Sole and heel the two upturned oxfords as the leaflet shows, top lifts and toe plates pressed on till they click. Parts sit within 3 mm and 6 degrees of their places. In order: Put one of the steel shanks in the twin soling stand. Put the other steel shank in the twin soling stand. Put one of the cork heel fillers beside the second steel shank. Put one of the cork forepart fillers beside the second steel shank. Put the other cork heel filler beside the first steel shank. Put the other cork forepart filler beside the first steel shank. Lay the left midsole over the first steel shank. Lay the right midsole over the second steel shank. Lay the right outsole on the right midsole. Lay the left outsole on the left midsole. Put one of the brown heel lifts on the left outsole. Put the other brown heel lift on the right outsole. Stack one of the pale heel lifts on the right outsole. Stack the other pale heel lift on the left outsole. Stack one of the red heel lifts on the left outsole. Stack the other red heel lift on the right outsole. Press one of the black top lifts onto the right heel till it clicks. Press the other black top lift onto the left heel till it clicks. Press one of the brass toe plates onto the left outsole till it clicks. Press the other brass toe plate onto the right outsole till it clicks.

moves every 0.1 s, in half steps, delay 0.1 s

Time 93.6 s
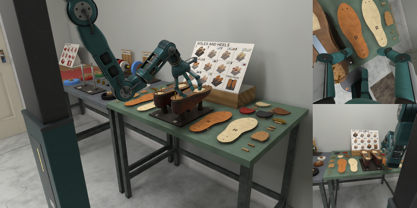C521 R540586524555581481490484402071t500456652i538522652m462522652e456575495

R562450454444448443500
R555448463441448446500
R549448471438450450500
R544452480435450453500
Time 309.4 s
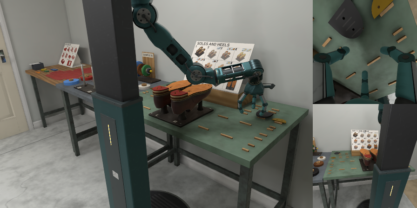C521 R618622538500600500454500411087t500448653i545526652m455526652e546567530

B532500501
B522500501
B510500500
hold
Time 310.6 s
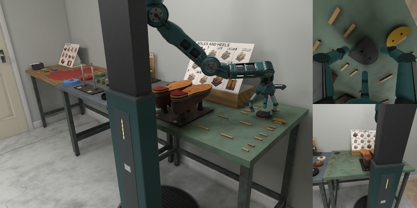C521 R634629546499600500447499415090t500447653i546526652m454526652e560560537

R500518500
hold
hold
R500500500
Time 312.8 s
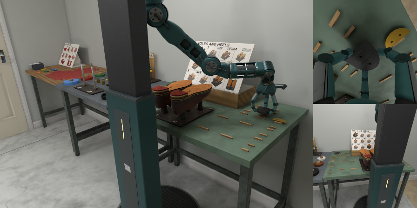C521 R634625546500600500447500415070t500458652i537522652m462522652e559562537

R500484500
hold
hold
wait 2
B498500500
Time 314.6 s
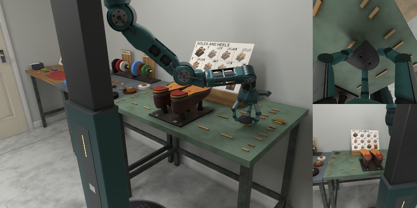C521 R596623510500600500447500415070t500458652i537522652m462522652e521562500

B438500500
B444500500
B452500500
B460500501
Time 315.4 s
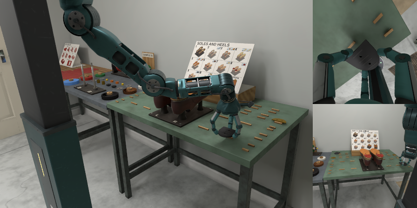C521 R567623481500600500447500415070t500458652i537522652m462522652e492562472

hold
R499492510 B500500500
R490480518i492497499m508496499
R479462533i492497499m508496499
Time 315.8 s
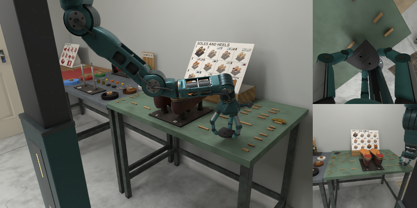C521 R567622483500600500447500415070t500458652i537522652m462522652e491563473

R472448550i492497499m508496499
R467438565i492497498m508496498
R463432572i492497498m508496498
R459430573i492497498m508496498
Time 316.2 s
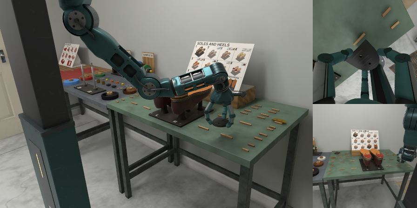C521 R561610494500600500447500415070t500458652i537521652m462522652e487567479

R452432573i492497499m508497499
R449436572i492497499m508497499
R445440571502502501500i492497499m508497499
R440446572i492497499m509496499
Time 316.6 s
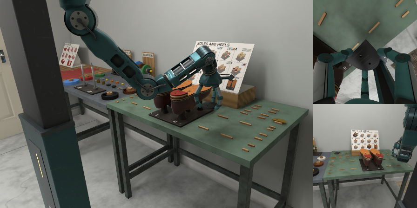C521 R551596510501600500447500415070t500458652i537522652m462522652e483569486

R436454572i492497499m509496499
R433472567499500502500i492497499m509496499
R436488558i491497498m508497498
R452496542i491497498m508497498
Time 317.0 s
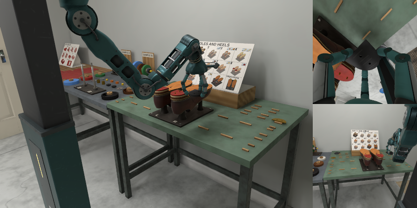C521 R537588524500600500446500416070t500458652i537522652m462522652e477572493

R471500525i491497498m508497498
R488500511i492497499m509497499
R497500503i492497499m509497499
Ri492497499m509497499
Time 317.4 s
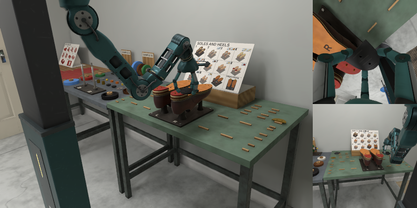C521 R532588529500600500446500416070t500458652i537521652m462522652e475573495

Ri491497498m509497498
R498500501i491497498m509497498
R494500506i491497498m509497498
R485500516i492497499m508497499
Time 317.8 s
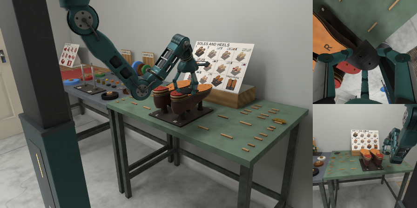C521 R531588530500600500446500416070t500458652i537521652m462522652e475573495

R471500533i492497499m508497499
R457500545i492497499m508497499
R454504549i491497499m509497499
R459506544500498500500i491497498m509497498
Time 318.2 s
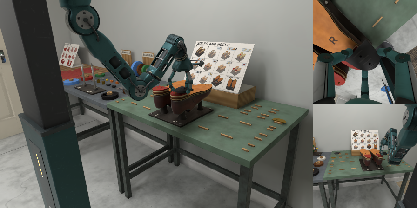C521 R524589538500600500446500416070t500458652i537521652m462522652e471574499

R475510528i491497498m509497498
R488512513i491497498m509497498
R497508503i492497499m508497499
Ri492497498m508497499
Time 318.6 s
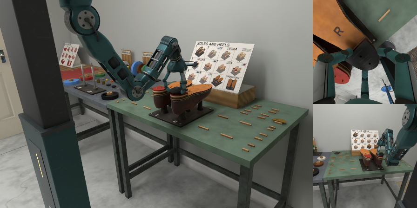C521 R520591542500600500447500415070t500458652i537521652m462522652e468575500

R500500500i492497498m508497499
Ri491497499m509497499
Rt500509498i487495497m514494497
R500504500t500522494i471486490m529485490
R502508501t500536486i456477477m544476477
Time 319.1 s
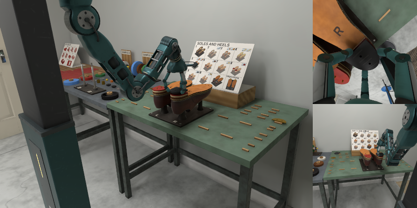C521 R520591542500600500447500415069t500458652i537521652m462522652e468576500

R500510500t500541482i451474470m549473470
R500508500i452474470m549473470
R500506500i452474470m549473470
Ri452474470m549473470
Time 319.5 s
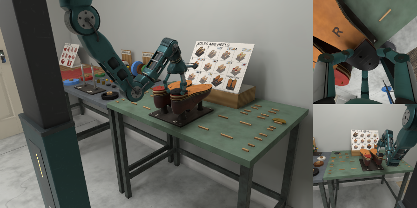C521 R520593542500600500447500415066t500460652i536521652m463522652e467576499

Ri452474470m549473470
Ri452475470m549473470
R500500500t500537484i454476473m547474473
R500490500t500531488i460480480m541478480
R498482501t500525492i467484486m534482486
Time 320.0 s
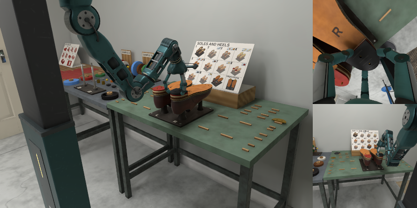C521 R520593542500600500447500415066t500460652i536521652m463522652e467576500

R487480500t500518495i474488491m526487491
R470484501502502501500t500513497i481493495m519491495
R443492501t500510498i484494496m517493496
R422496501503502503500t500509499i486496497m514494497
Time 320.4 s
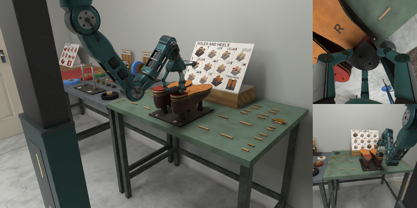C521 R516589543500600501446501416068t500459652i536521652m462522652e465577500

R429498499503502503500t500508499i487496498m513495498
R452500500501502502500t500507499i489497498m512495498
R477502501t500506499i489497498m511496498
Ri490498498m510496498
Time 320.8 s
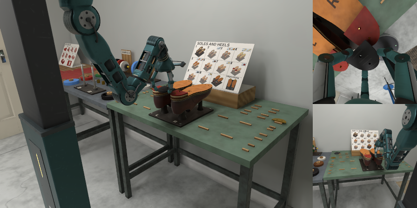C521 R503589543499600503445502416069t500458653i537521652m462522652e459580498

Rt500505499i490498498m510496498
Ri491498498m509496498
R502498501i491498498m509496498
R509498499i491498498m509496498
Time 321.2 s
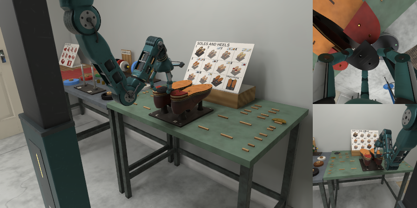C521 R503589543498600503445501416069t500458653i537521652m462522652e459580499

R521500498t500505499i491498499m509497499
R544500499i491498499m509497499
R561500498500502500500i491498499m509497499
R565502499i491498498m509496498
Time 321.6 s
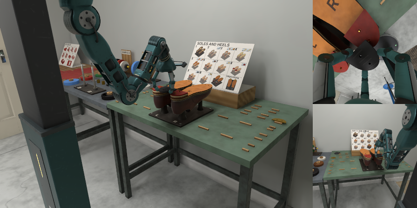C521 R507589543498600502445501416070t500458653i537521652m462522652e462578499

R557504499i491498498m509496498
R539504497501500498500i491498498m509496498
R520506498i491498499m509497499
R508504500i491498499m509497499
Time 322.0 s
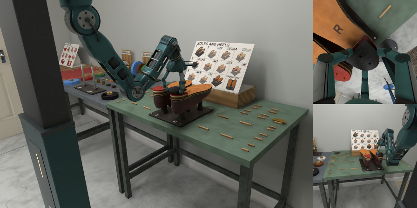C521 R520590542498600502445501417070t500458653i537521652m462522652e468575499

R502502501i492498499m509497499
Ri491498498m509496498
Ri491498498m509496498
Rt500509498i486496497m514493497
R499502502497502497500t500522494i471487490m529485490
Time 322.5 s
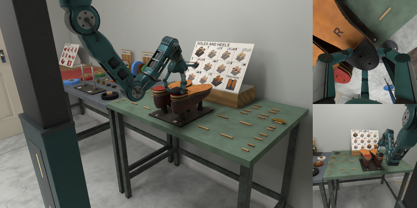C521 R520590542499600503445501417069t500458653i537521652m462522652e468575499

R501504502493502496500t500536486i456478477m544476477
R501508502t500541482i451475470m550473470
R502508501i452475470m550473470
R500506500i452476470m550473469
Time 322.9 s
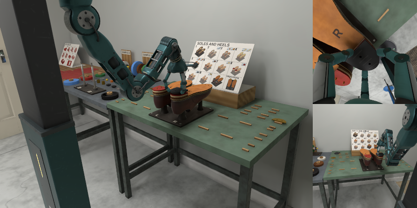C521 R521592542500600499444500417066t500460652i535520652m462522652e467576500

Rt500539482i452476470m550473469
R500502500i452476470m550473469
Ri452476470m550473469
Ri452476470m550473469
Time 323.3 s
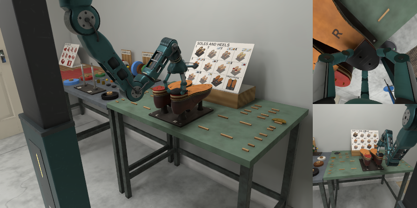C521 R520592542500600499444500417066t500460652i535520652m462522652e467576500

Ri452476470m550473469
R500502500i452476470m550473469
R500510500i452476470m550473469
R499516498i452477470m550473469
R497522497i451477471m550473470
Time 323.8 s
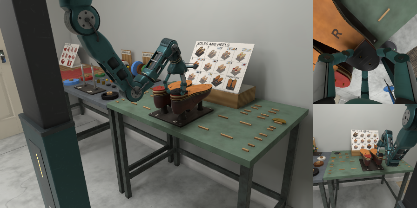C521 R520593542501600500444500417066t500460652i535520651m462522652e467576500

R497530497i452477471m549473471
R497536497
R497536497
hold
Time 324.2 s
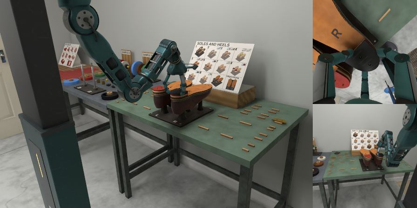C521 R520593542502600501444502417066t500460652i535520651m463522651e466576499

hold
R499524498
R501512498
R502502501
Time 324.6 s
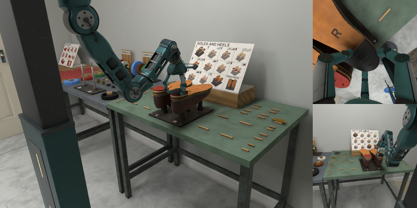C521 R520593542501600500444501417066t500460651i535520651m463522651e467576499

R502494501
R502492501
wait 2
Rt500521493i474485490m528484490
Rt500501500i499500500m501500500
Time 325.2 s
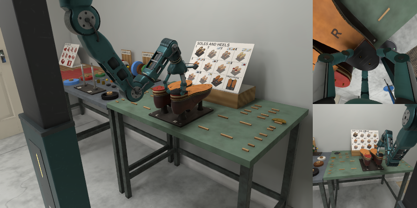C521 R520593542500600500444500417066t500460652i535520652m462522652e467576500

Rt500499500i501500500m499500500
Rt500499500i501500500m499500500
Rt500498500i501500500m499500500
Rt500498500i501501500
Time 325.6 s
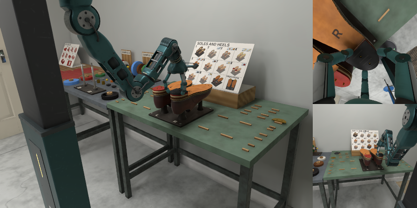C521 R521592542501600500444500417072t500458652i537522652m459524652e467576500

Rt500491500i508505500m494503500
Rt500490500i509505500m492505500
Rm493504500
Rt500496501m498501500
